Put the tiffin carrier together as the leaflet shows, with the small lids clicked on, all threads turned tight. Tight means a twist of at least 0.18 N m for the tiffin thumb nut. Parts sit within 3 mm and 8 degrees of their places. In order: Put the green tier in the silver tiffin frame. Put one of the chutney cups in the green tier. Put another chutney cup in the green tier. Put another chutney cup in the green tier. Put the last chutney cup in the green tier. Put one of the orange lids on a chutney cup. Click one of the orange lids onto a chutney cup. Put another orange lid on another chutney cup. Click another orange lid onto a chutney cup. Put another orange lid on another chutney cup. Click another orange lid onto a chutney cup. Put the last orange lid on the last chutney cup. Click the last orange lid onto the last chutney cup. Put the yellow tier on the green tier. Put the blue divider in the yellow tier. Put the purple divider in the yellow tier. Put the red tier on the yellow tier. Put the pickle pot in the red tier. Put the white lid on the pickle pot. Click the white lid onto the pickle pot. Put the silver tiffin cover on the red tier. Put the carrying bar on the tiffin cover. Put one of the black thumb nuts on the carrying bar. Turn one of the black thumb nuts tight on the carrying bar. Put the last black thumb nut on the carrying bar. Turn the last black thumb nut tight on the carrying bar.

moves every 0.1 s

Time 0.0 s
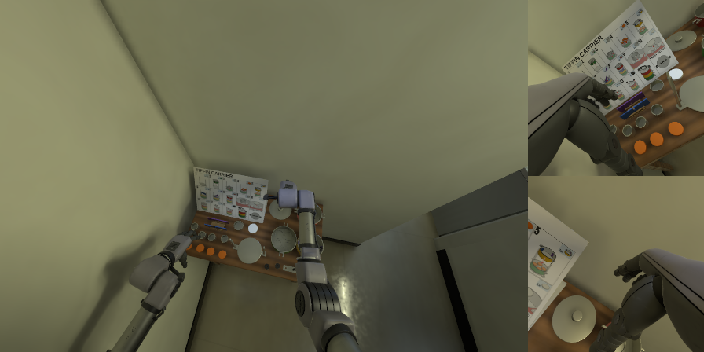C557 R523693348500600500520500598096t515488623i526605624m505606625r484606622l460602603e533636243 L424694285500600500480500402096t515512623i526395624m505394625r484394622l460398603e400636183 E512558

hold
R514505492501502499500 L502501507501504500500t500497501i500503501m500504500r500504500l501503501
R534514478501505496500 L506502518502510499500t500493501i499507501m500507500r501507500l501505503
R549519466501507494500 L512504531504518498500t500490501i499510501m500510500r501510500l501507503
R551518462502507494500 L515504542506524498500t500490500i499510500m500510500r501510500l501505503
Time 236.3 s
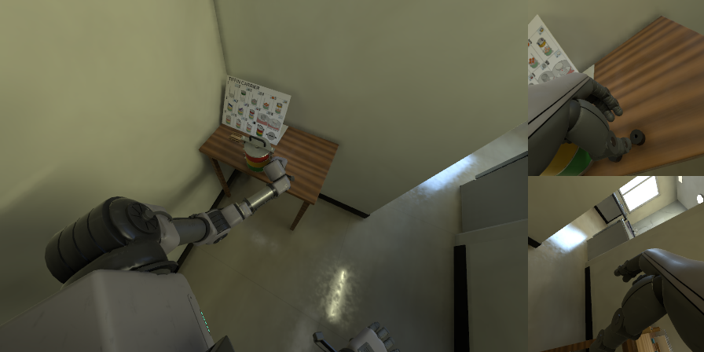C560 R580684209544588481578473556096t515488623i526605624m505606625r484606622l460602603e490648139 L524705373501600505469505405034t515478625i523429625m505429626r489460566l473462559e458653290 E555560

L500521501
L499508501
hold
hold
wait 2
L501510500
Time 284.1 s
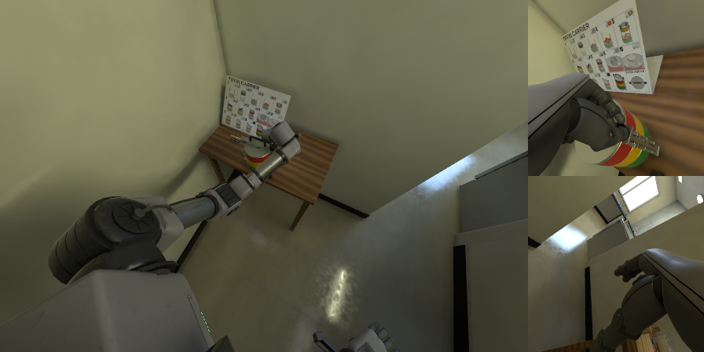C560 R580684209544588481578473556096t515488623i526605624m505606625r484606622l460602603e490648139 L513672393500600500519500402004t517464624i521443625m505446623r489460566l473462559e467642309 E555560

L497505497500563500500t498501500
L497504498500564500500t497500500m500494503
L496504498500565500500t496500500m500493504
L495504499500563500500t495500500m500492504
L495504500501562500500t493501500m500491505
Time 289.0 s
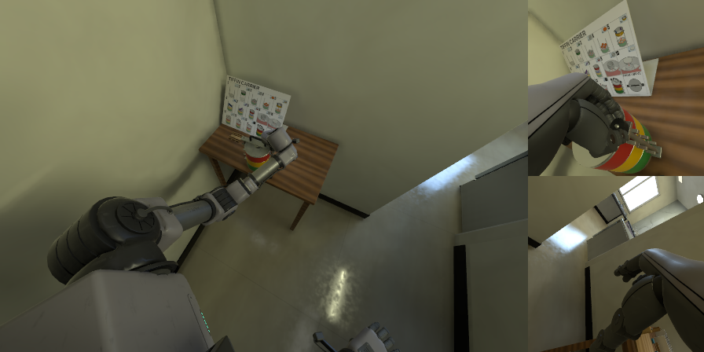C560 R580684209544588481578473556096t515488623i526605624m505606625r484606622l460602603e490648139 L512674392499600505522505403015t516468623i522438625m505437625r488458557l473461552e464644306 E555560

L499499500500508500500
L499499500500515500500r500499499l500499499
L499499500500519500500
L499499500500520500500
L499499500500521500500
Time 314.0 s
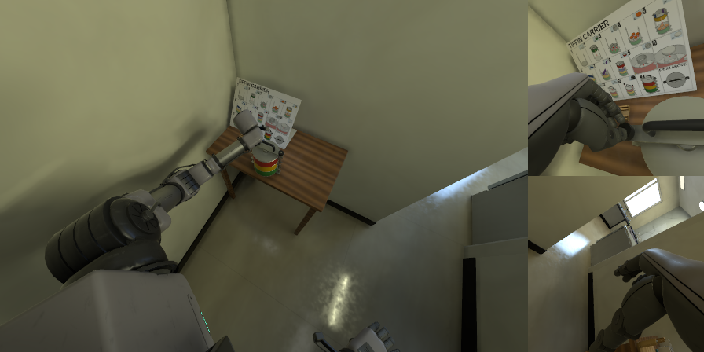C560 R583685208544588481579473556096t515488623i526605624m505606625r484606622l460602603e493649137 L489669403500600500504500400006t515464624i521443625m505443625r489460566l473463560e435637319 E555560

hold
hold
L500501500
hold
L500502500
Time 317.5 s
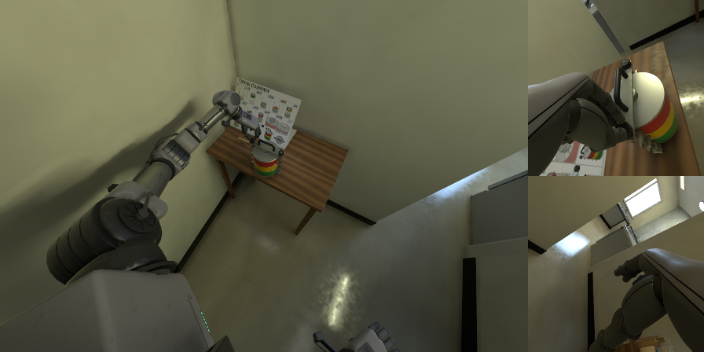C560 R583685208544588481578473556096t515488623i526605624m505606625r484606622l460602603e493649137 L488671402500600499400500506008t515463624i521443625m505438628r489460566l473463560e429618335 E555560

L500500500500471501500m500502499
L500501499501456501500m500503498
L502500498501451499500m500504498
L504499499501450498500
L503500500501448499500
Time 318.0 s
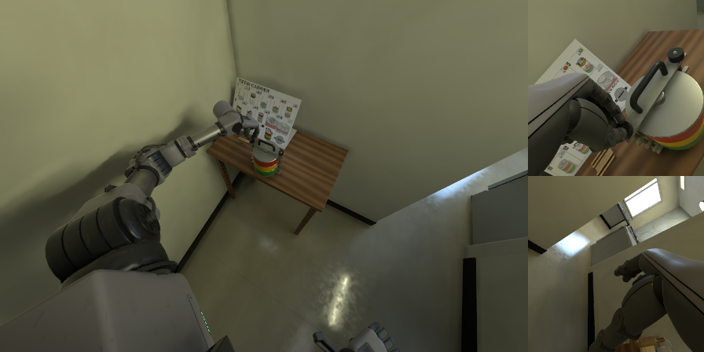C560 R583685208544588481579473556096t515488623i526605624m505606625r484606622l460602603e493649137 L489670402499600499425499433006t515463624i521443625m505442625r489460566l473463560e415620328 E555560

L503500500500444500500
L502500500501440500500
L502500502501437500500
L501500502501437501500
L501500501500437501500
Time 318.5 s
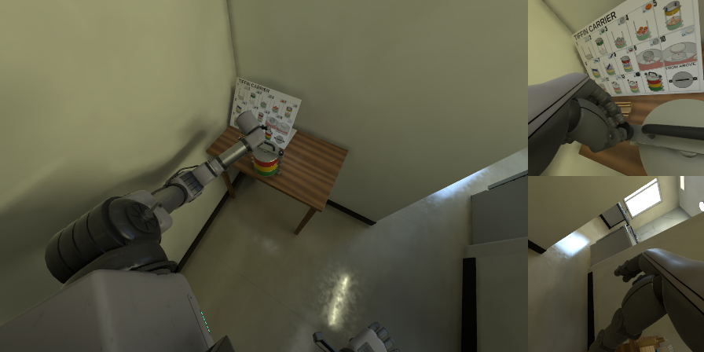C560 R583685208544588481578473556096t515488623i526605624m505606625r484606622l460602603e493649137 L489670403501600500523500403006t515463624i521443625m505443625r489460566l473463560e437638318 E555560

L501500501500438501500
L501500501499437501500
L501502500499451502500
L502506499500475502500
L500509498500505502500
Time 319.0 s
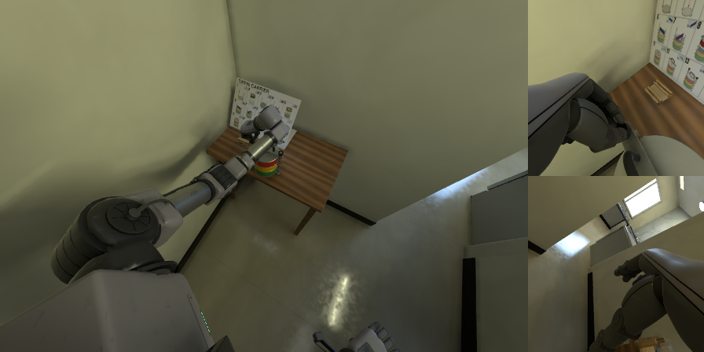C560 R583685208544588481578473556096t515488623i526605624m505606625r484606622l460602603e493649137 L489671404500600501584500446005t515463624i521443625m505443625r489460566l473463560e467634320 E555560

L500507498499536501500
L500506497499555500500i500499501
L499506496499562500500i500497501m500498501
L499506496499564500500
L499506496499563500500t500498500i500496501m500497501
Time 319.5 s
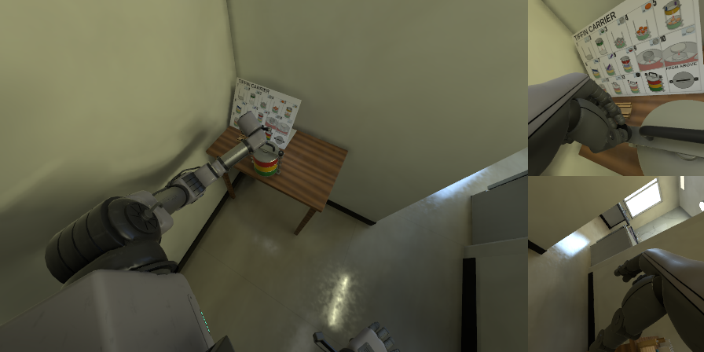C560 R583685208544588481579473556096t515488623i526605624m505606625r484606622l460602603e493649137 L489672403500600501513501401005t515465624i521445624m505445624r489460566l473463560e439639317 E555560

L498506495499562500500i500495502m500497502
L497506496499562501500t500497500m500496502
L497506497499558501500i500495502
L497506497499554500500i500499500
L496506498499550500500i500501499
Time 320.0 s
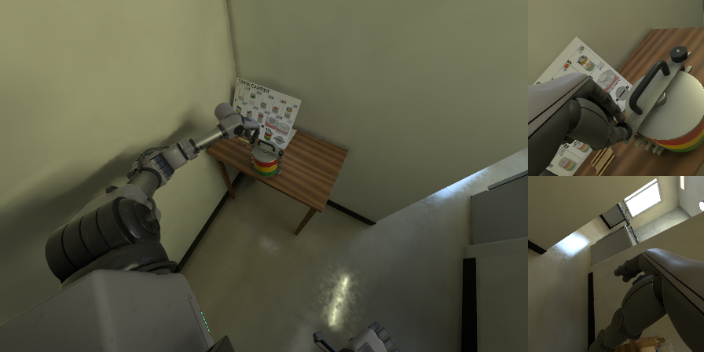C560 R583685208544588481578473556096t515488623i526605624m505606625r484606622l460602603e493649137 L489672402499600500417499445006t516463625i522441626m505444624r489460566l473463560e416622326 E555560

L496506499499549500500i500502499m500496503
L497506500499550500500t498499499m500496503
L498504499500544499500
L499499498500526499500i500502500m500495504
L499496499500502500500t497499500m500494504
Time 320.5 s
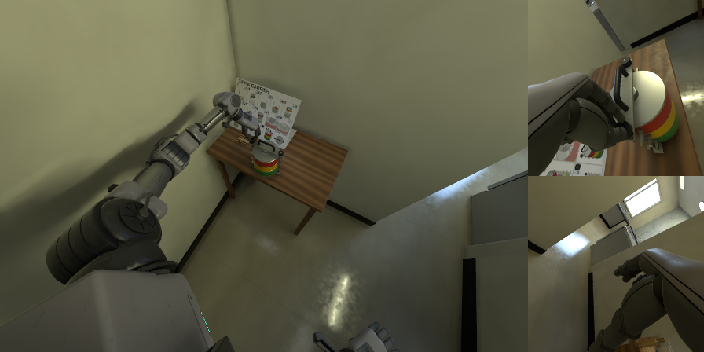C560 R583685208544588481579473556096t515488623i526605624m505606625r484606622l460602603e493649137 L488671402500600500400500506006t515463624i521441626m505442626r489460566l473463560e429618334 E555560

L499497499499476500500t499500500i500503499
L500500499500459500500t501501501i500501500
L501500498500452500500t501501500m500501499
L503500498500451499500i500499500m500502498
L503500499501449499500m500503498
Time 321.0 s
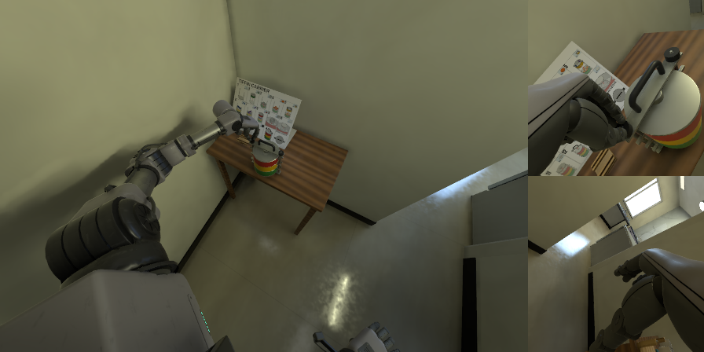C560 R583685208544588481579473556096t515488623i526605624m505606625r484606622l460602603e493649137 L488671402499600499423499436007t515463624i521443625m505440626r489460566l473463560e415620328 E555560

L503500500501446499500
L502500501501442500500m500502499
L502500502501440500500
L502500502501438501500
L501500501500437501500
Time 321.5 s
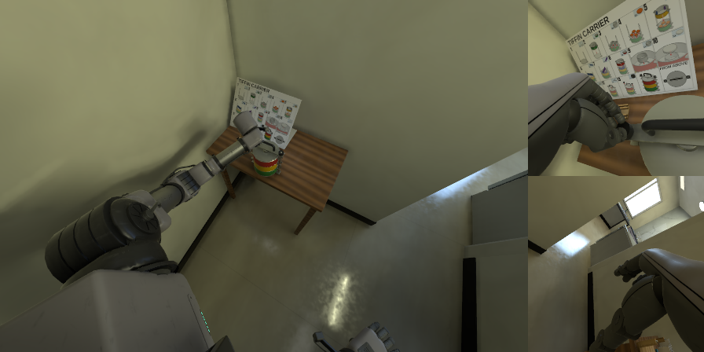C560 R582685208544588481579473556096t515488623i526605624m505606625r484606622l460602603e493649137 L489671403501600500516500401006t515464624i521442625m505443625r489460566l473463560e435638318 E555560

L502499501500436501500
L501499501500436501500
L501500500500445502500
L501505500499467502500
L501508499499495501500
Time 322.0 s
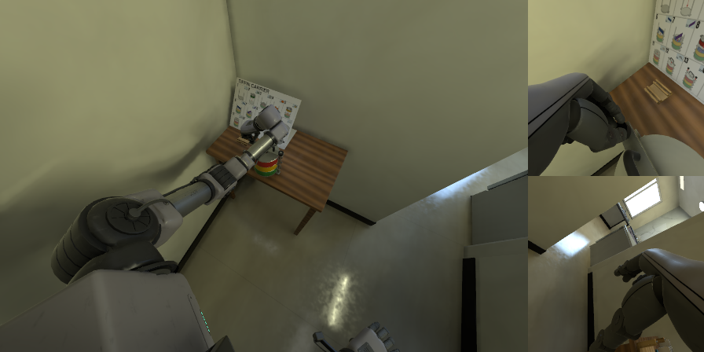C560 R583685208544588481578473556096t515488623i526605624m505606625r484606622l460602603e493649137 L489671404500600500585500447005t515464624i521443625m505443625r489460566l473463560e466634320 E555560

L499507498500528501500
L499506497499551501500m500499501
L499506496499561501500
L499506496499563500500
L499506496499563500500t500499500i500496502m500497502
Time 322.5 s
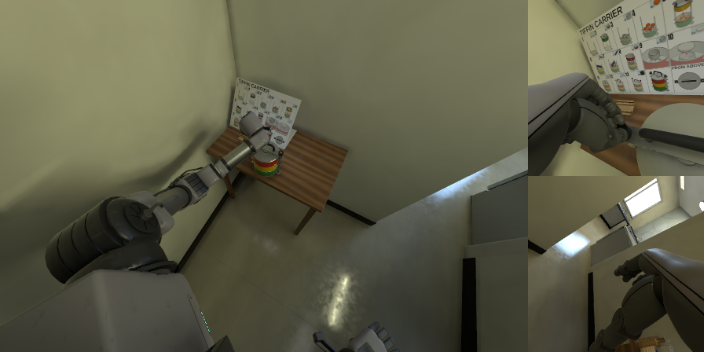C560 R583685208544588481579473556096t515488623i526605624m505606625r484606622l460602603e493649137 L489672403500600501521501402005t515465624i521445624m505445624r489460566l473463560e441640317 E555560

L498506496499563500500m500496502
L498506496499563500500t500498500i500495502
L497506496499560500500m500496502
L497506497499555500500i500494502m500496502
L496506498499551501500m500496502
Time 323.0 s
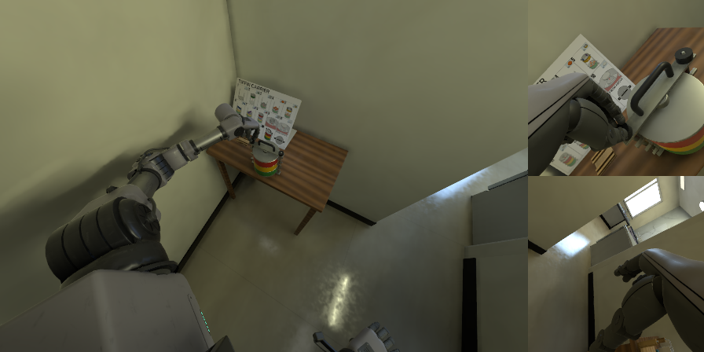C560 R583685208544588481579473556096t515488623i526605624m505606625r484606622l460602603e493649137 L489672402500600500419500441005t515464625i521444625m505444625r489460566l473463560e416623326 E555560

L496507499499549501500t500498499i501494502m500495502
L496507499499549500500
L497506498500547500500
L499502496500531500500t499500500
L501499495499514500500t500501501m500498501
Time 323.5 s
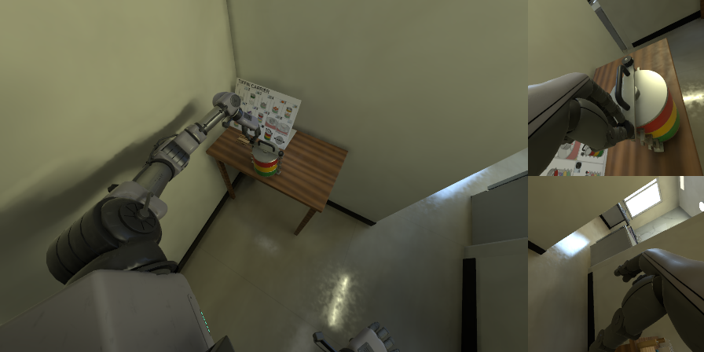C560 R583685208544588481578473556096t515488623i526605624m505606625r484606622l460602603e493649137 L488671403500600500400500507008t515463624i522440626m505440626r489460566l473463560e429618334 E555560

L500498496m500499501
Lt500501500i500502499
Li500504499m500501500
Lm500503499
L500500500500497500500
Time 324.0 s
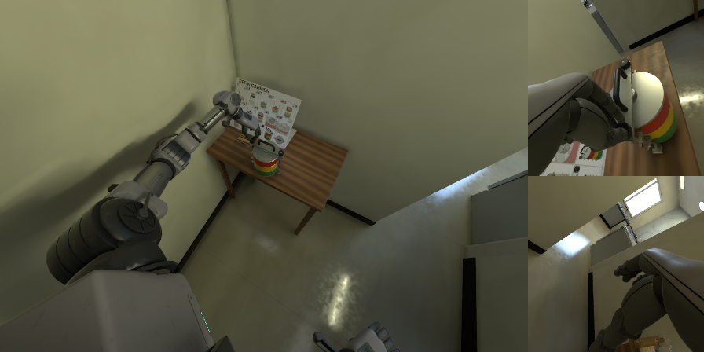C560 R583685208544588481578473556096t515488623i526605624m505606625r484606622l460602603e493649137 L488671402500600500400500508007t515464624i521442626m505441626r489460566l473463560e430618335 E555560

L500500501500480500500m500502499
L500500501500462500500
L500500499500453500500
L502500499501452499500
L503500499501452499500
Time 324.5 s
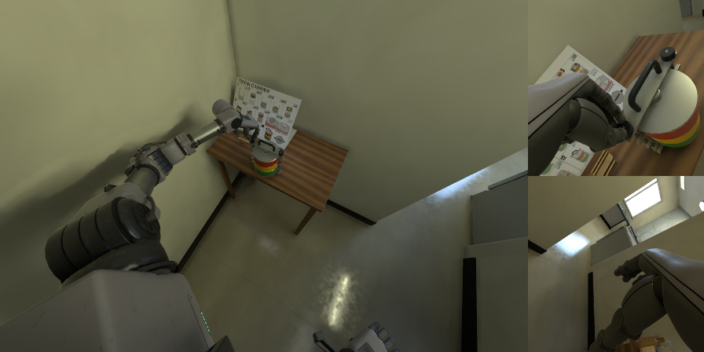C560 R583685208544588481579473556096t515488623i526605624m505606625r484606622l460602603e493649137 L488671402499600500419499441006t515464624i521442626m505443626r489460566l473463560e416619329 E555560

L503500500501448499500
L502500501501444500500
L502500501501440500500
L502500501500439500500
L501500501500437501500
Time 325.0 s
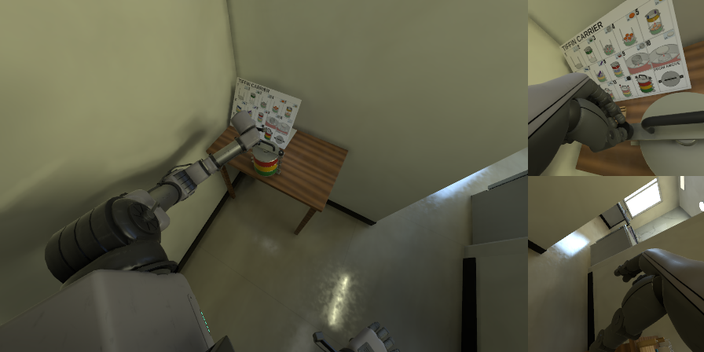C560 R582685208544588481579473556096t515488623i526605624m505606625r484606622l460602603e493649137 L489671403501600499497500400006t515464624i521442626m505443626r489460566l473463560e432637319 E555560

L501500501500438501500
L501500501500437501500
L501500501499438502500
L501503500499458502500
L501507499
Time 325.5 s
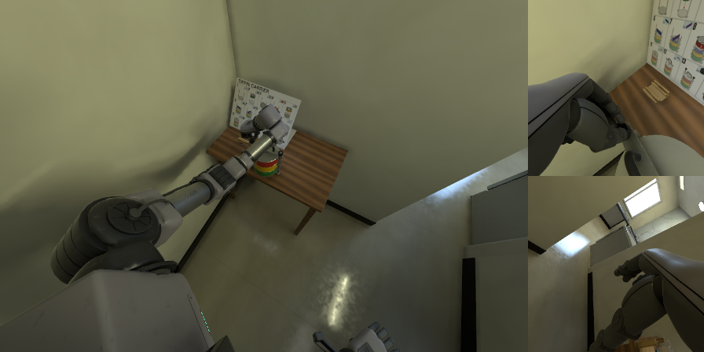C560 R583685208544588481578473556096t515488623i526605624m505606625r484606622l460602603e492649137 L489671404501600500585499447006t515464624i521442626m505443625r489460566l473463560e466634321 E555560

L499508498500516501500
L500506497499543501500
L500505496499558501500
L499505496499563500500m500497502
L498505496500565500500t499499500m500496502
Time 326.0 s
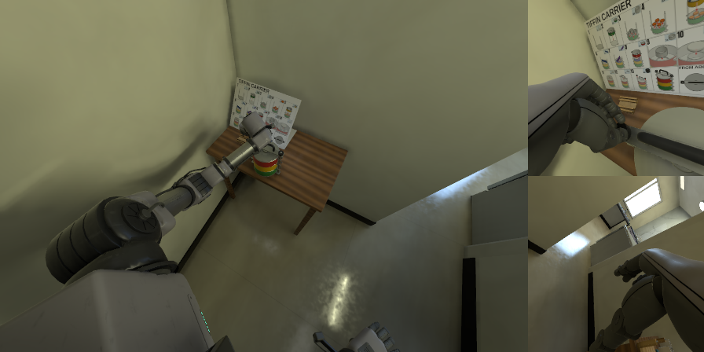C560 R583685208544588481578473556096t515488623i526605624m505606625r484606622l460602603e493649137 L490672403500600500530500405006t516465624i521442626m505445624r489460566l473463560e445640317 E555560

L498505496500564500500
L497505497499562500500m500495503
L497505498499562500500m500495503
L496505498500558500500t498498500m500494503
L496505499500553500500
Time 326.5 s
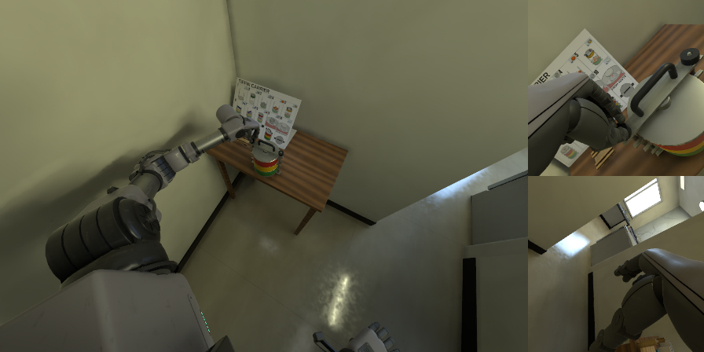C560 R583685208544588481579473556096t515488623i526605624m505606625r484606622l460602603e493649137 L489672402499600500429499429005t516464625i521442626m505445624r489460566l473463560e417624325 E555560

L496505500500549500500t497498500m500493504
L496505501500550500500
L496505501500550500500i500500499m500493504
L498502500500538499500t497499499m500493504
L499498499499520499500t497500499i500501499
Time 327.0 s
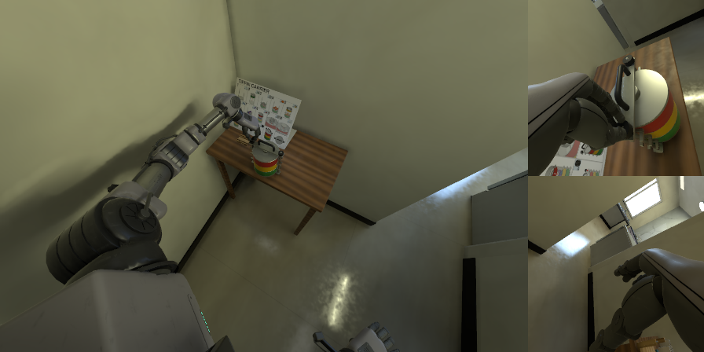C560 R583685208544588481578473556096t515488623i526605624m505606625r484606622l460602603e493649137 L488672403500600501400500505005t514462624i522441625m505443625r489460566l473463560e428619334 E555560

L499497499499494500500
L500498499500470501500t501501500m500495502
L500500498500456500500
L502500498500452499500t502501500m500503498
L503499499501452499500m500505497
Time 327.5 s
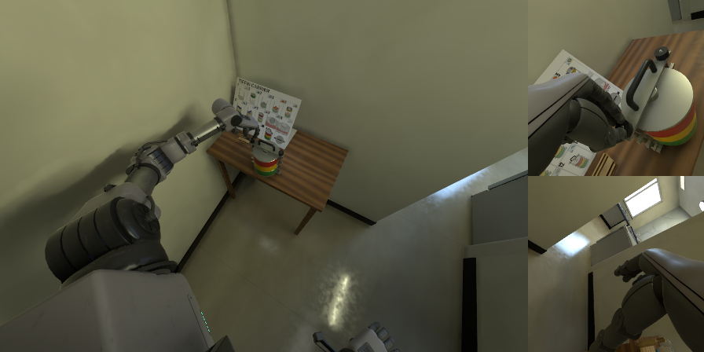C560 R582685208544588481579473556096t515488623i526605624m505606625r484606622l460602603e493649137 L488671402499600499411499455009t514463624i521443625m505436628r489460566l473463560e416619329 E555560

L503499500501450499500m500506497
L502500500501445499500
L502500501500441500500i500500501
L502499502501439500500
L502499502501438501500
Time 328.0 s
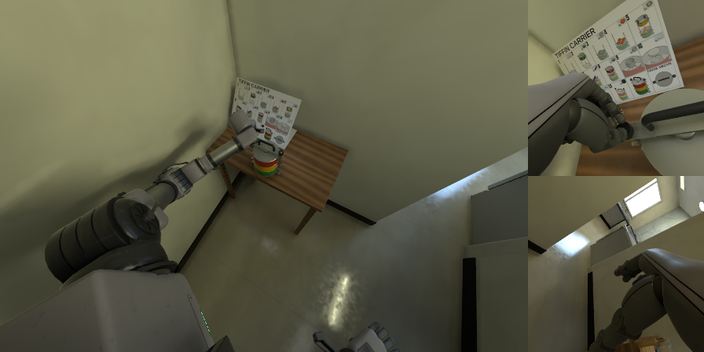C560 R583685208544588481579473556096t515488623i526605624m505606625r484606622l460602603e493649137 L489671403501600500499500400006t515464624i521442626m505442625r489460566l473463560e429635320 E555560

L501500501500436501500
L502500501499437501500
L501500501499438501500
L501501500500450502500
L501505499500472502500
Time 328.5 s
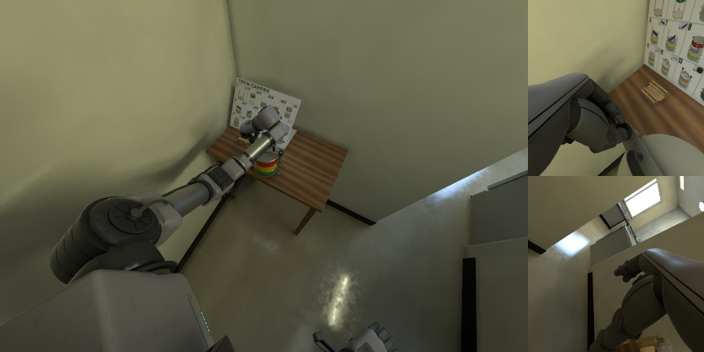C560 R583685208544588481578473556096t515488623i526605624m505606625r484606622l460602603e493649137 L489671403501600500581499441006t515464624i521443626m505442625r489460566l473463560e464635320 E555560

L500508499499502502500
L499506499499533501500
L500505498500554500500
L499505496500563500500m500497502
L499505496500564501500
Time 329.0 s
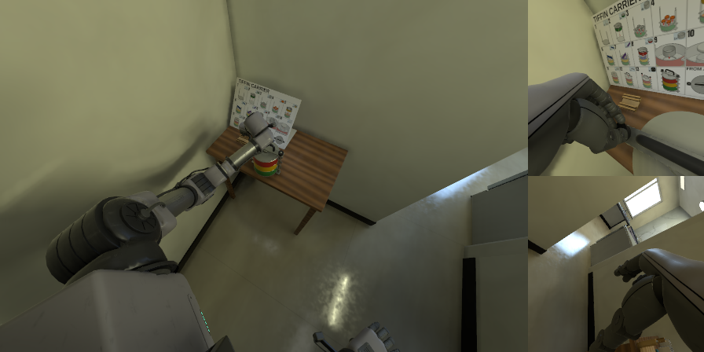C560 R583685208544588481579473556096t515488623i526605624m505606625r484606622l460602603e493649137 L489672403500600501528500404006t516465624i521443626m505445624r489460566l473463560e448640317 E555560

L498505497499563501500t499498500i500500499m500496503
L497505497499564500500m500495503
L497505497499562500500
L496505497500559500500t498497500m500494503
L496505498500555499500i500500501m500494504
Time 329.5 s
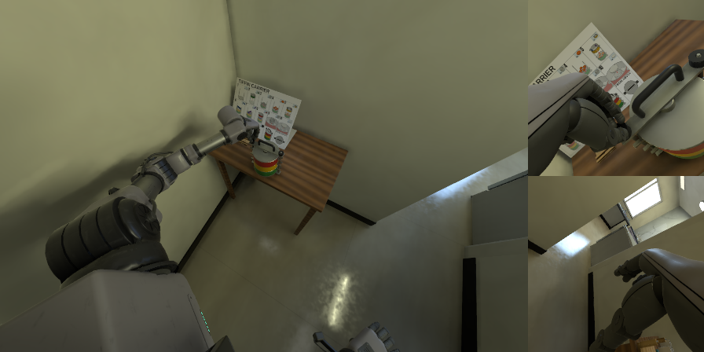C560 R583685208544588481579473556096t515488623i526605624m505606625r484606622l460602603e493649137 L489672402499600500429500430005t516464625i521443625m505444624r489460566l473463560e418626324 E555560

L496505499500551500500m500494504
L496505501500549500500t497498500m500494504
L496506501500550500500m500493504
L497504500500544499500
L499500499499528499500t496499499i500500499m500493504
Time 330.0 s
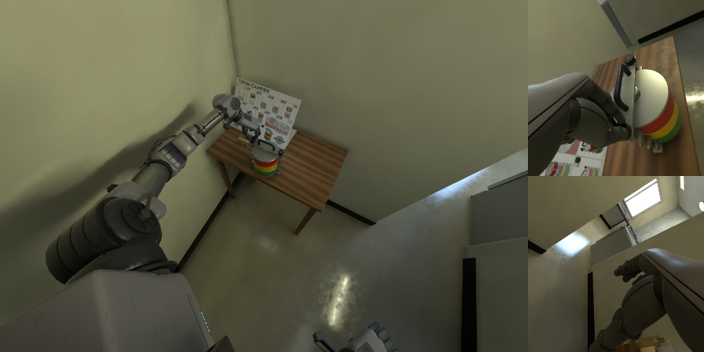C560 R583685208544588481578473556096t515488623i526605624m505606625r484606622l460602603e493649137 L488672402500600500400500503005t515463625i521442626m505443625r489460566l473463560e427619333 E555560

L500497499500511500500m500493504
L500497499t500500499
L500499499500501500500t502501500
hold
Lt501501500m500503498
L501499500m500505497
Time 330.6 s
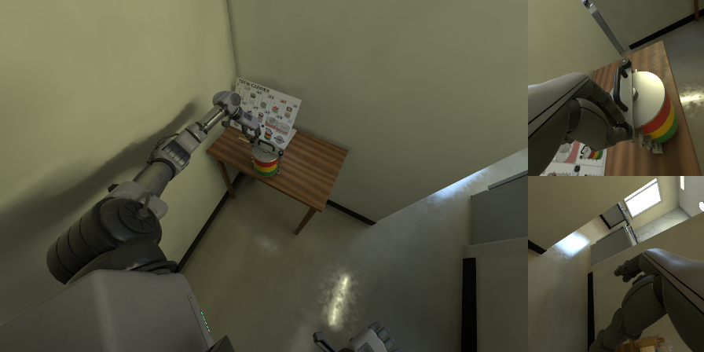C560 R583685208544588481578473556096t515488623i526605624m505606625r484606622l460602603e493649137 L488671402500600500400500508008t515463624i521443625m505437629r489460566l473463560e430618335 E555560

hold
L501499500
Lm500501499
hold
hold
L500500500500480501500
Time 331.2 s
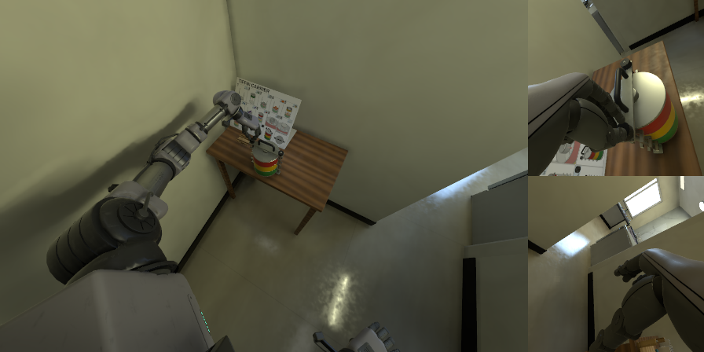C560 R583685208544588481579473556096t515488623i526605624m505606625r484606622l460602603e493649137 L489671403500600500400500506006t515463624i521443625m505443625r489460566l473463560e430618335 E555560

L500500500500460501500
L499501498500451500500
L501500498500451498500
L503500499501450498500
L503500500501447499500
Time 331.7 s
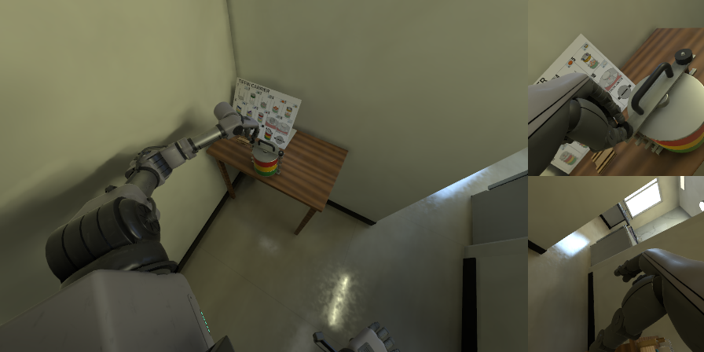C560 R582685208544588481579473556096t515488623i526605624m505606625r484606622l460602603e493649137 L489671402500600499431499428006t515463624i521443625m505442625r489460566l473463560e415621327 E555560

L502500500501442500500
L502500501501439500500
L502500502500438501500
L501500502500437501500
L501500501500436501500
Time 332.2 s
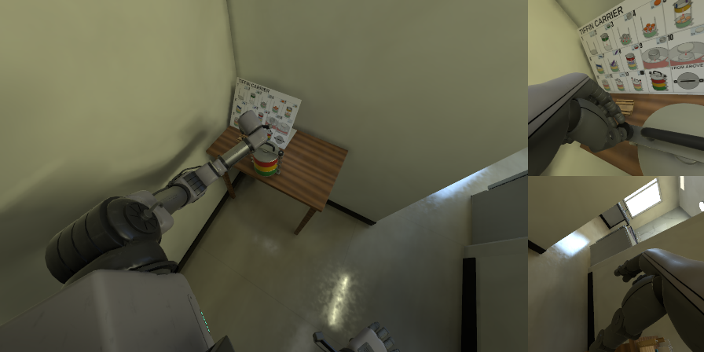C560 R583685208544588481578473556096t515488623i526605624m505606625r484606622l460602603e493649137 L489671403501600500532499405006t515463624i521443625m505442625r489460566l473463560e440639318 E555560

L501500500500436501500
L501500501500441502500
L501503500500461502500
L501507499499487502500
L499509498499519501500
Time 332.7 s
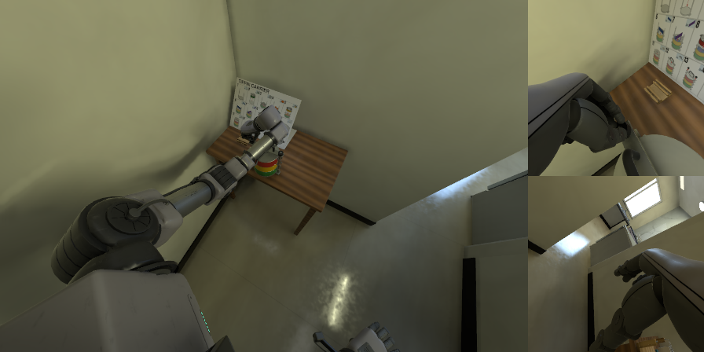C560 R583685208544588481578473556096t515488623i526605624m505606625r484606622l460602603e493649137 L489672403500600500583500444005t515463624i521443625m505443625r489460566l473463560e467634320 E555560

L499505499499545500500i500500501
L499505497500559500500i500499501m500499501
L499504496500563501500t501495499m500500501r500500499l500500499
L499505496499565501500t501487496i500501499m500504498r500500497l500500498
L498505496499563500500t501484494i500504498m500505497l500500497
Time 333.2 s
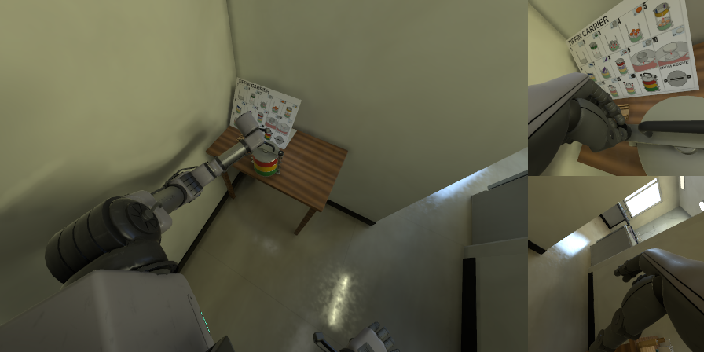C560 R583685208544588481579473556096t515488623i526605624m505606625r484606622l460602603e493649137 L490672403499600500494500400003t515464624i521445624m505446623r489460564l473463558e437639318 E555560

L498505497499563500500t501487496i500502499m500503499r500500497
L497504498499561500500t502490497i500501500m500500501r500500497l500500498
L498504499499557500500m500499501r500500497l500500498
L497504500500551499500t502493498i500499501m500498501r500500497l500500498
L497504500500550499500t501495499i500497501m500497501r500499497l500500498
